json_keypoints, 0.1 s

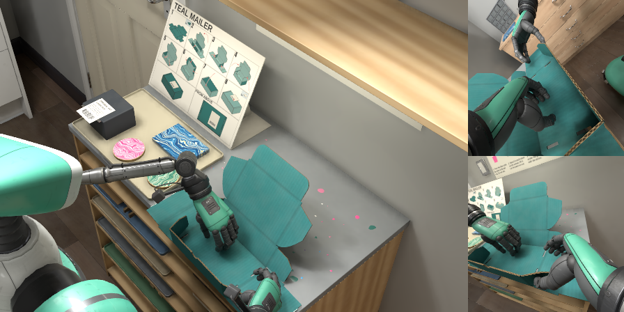R 453 -135 871, 9 76 -64, 99 -2 12, 65, tips 14 6 124, 21 86 125, 4 86 126, -12 86 122, -27 88 109. L 494 34 838, 6 -1 -100, 3 100 -1, 37, tips 15 -20 124, 21 -71 125, 4 -72 125, -12 -73 122, -28 -75 109. Base. Camera -103 -717 2083, 47 53 -70, 75 -66 1
{"right": {"points": [441.8, -227.1, 948.0, 411.0, -134.3, 866.5, 495.0, -136.3, 876.4], "thumb": [13.8, 6.2, 124.4], "index": [21.4, 85.7, 125.3], "middle": [3.9, 85.9, 125.7], "ring": [-12.4, 86.2, 121.7], "little": [-27.4, 87.7, 108.9]}, "left": {"points": [486.7, 35.3, 957.4, 494.4, 62.3, 837.3, 492.7, 5.8, 837.9], "thumb": [14.9, -20.2, 124.0], "index": [20.7, -71.1, 125.1], "middle": [4.3, -72.3, 125.5], "ring": [-12.3, -73.0, 121.5], "little": [-27.9, -75.1, 109.4]}, "base": [0.0, 0.0, 0.000]}

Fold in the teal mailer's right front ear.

{"right": {"points": [460.9, -200.1, 950.9, 431.7, -107.5, 869.2, 513.5, -109.8, 879.0], "thumb": [15.1, 8.2, 124.6], "index": [21.4, 85.4, 126.1], "ring": [-12.5, 86.1, 121.7], "little": [-27.3, 87.5, 109.7]}, "left": {"points": [486.7, 36.6, 947.4, 493.8, 63.8, 827.4, 492.1, 7.6, 827.7], "thumb": [15.2, -21.2, 124.1], "index": [20.9, -72.6, 125.6], "middle": [4.3, -72.4, 125.5], "ring": [-12.3, -73.1, 121.5], "little": [-27.9, -75.3, 109.4]}}
